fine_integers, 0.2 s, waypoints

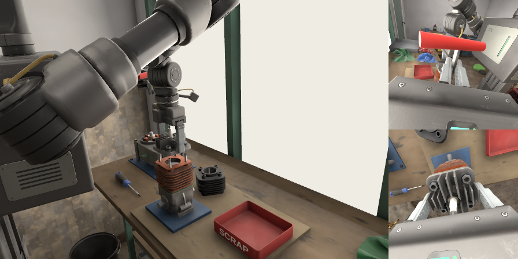R 383 26 250, 0 0 -100, 17 -99 0, 92. L 421 237 393, -22 -98 0, -98 22 0, 9. Base. Camera 98 -724 565, 41 85 -32, 89 -46 -6
38323,2556,25033,31274,2690,-16,9184,42057,23655,39265,10428,-13071,10437,903,0,0,0

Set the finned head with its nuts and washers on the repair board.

38234,2374,25187,31287,2686,16,8179,41985,23645,39318,10420,-13072,10443,441,10,0,3
